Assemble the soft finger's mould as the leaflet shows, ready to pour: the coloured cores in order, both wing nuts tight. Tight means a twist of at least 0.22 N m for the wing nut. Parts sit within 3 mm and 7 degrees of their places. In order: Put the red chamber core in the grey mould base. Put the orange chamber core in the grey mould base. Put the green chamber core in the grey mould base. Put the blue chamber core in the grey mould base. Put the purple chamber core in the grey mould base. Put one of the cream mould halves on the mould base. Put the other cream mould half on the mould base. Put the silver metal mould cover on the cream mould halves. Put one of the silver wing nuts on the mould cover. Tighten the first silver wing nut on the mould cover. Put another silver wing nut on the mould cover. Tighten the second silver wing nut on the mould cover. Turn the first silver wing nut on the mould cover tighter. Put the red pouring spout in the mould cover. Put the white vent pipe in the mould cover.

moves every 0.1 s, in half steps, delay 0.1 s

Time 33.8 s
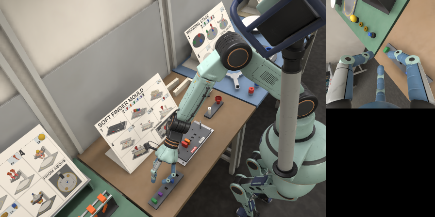C547 R462756385457572445545570556039t500473647i524514647m477514647e540643437

R473558455500500500500
R485562479
R495552494
R497538500
R498520501
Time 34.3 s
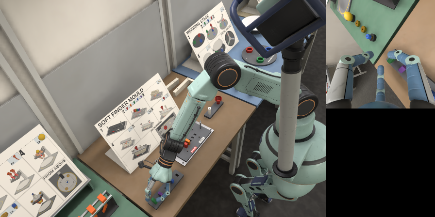C547 R456770374457572445545569556039t500473647i524514647m477514647e531655429

R501510502
hold
hold
hold
R498512501
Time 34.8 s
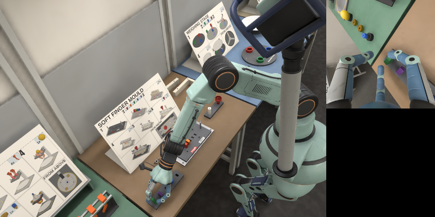C547 R456773375457572445545570556039t500473647i524514647m477514647e529657429

R498522501
R498524501
R500520500
R500512500
hold
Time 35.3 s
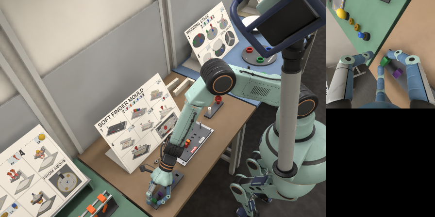C547 R456778375457572445545570556039t500473647i524514647m477514647e527660428

hold
hold
Rt500506500i496497500m504497500
hold
Ri495497500m504497500
Rt500503499i496498499m504498499
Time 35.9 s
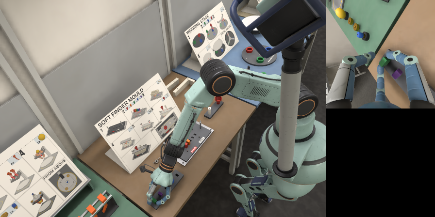C547 R456778375457572445545570556030t500478647i521511647m480512647e527661428

Rt500503499i496498499m504498499
Rt500501500i499500500m502499500
Rt500499500i499500500
Ri498500500
R500494500t500499500
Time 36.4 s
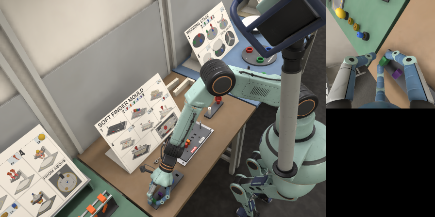C547 R456778375457572445545570556028t500479646i520510647m481511647e527661428

R500484500
R500466500m502500499
R500446500i497500499
R504428505m503500499
R510412515
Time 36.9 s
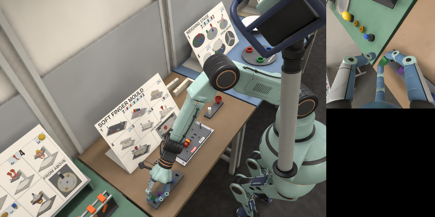C547 R456769375457572445545570556028t500479646i519511647m481511647e530656429

R520420536
R533440561
R546464579
R551486588i497500498m503499499
R552498590i496500498
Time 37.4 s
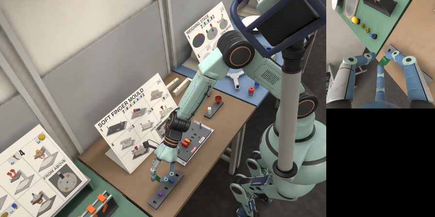C547 R464752390456572446545570556028t500479646i519511647m481511647e543640438

R552502590m504499499
R553504591
R550504591
R550502591
R552502592
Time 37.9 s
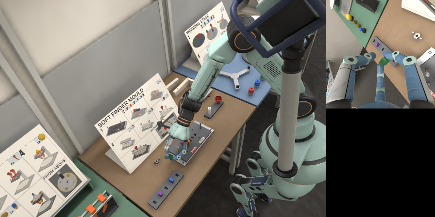C547 R478752415456571445545570556027t500479646i519511646m481511647e551634450

R552502590i496499499
R550502591m505499498
R550502591
R552504592
R545520582i496499499
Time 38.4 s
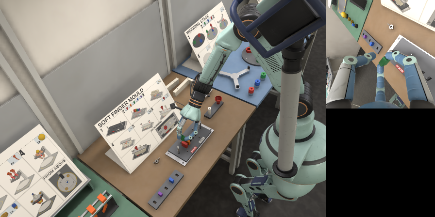C547 R492753440457572445545570556027t500479646i519511646m481510647e559631462

R536548564
R522566542m505500499
R508570519
R501560504i495499499
R500546500
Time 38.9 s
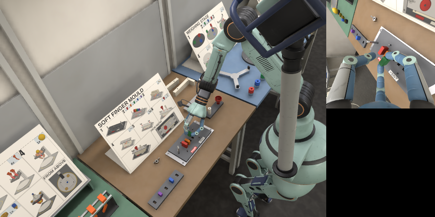C547 R499767452457571445545570556027t500479646i519511647m482511647e554639473

R500528500
R500514500
hold
hold
Ri494499498
hold
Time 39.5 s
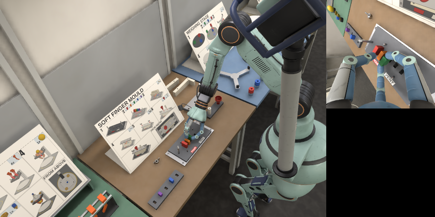C547 R499772452457572445545570556027t500479646i519511647m482511647e549644475

Rm505499498
hold
hold
R503504500498500501500
R506506500496500501500
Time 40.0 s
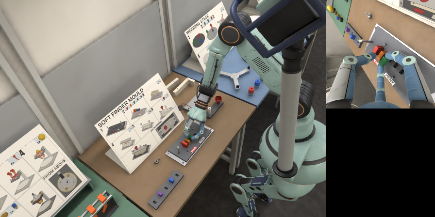C547 R499772452457572445545570556027t500479646i519511647m482511647e549644475

R504508502
R501508502
R500508500
R500508500
R500506500i494500497
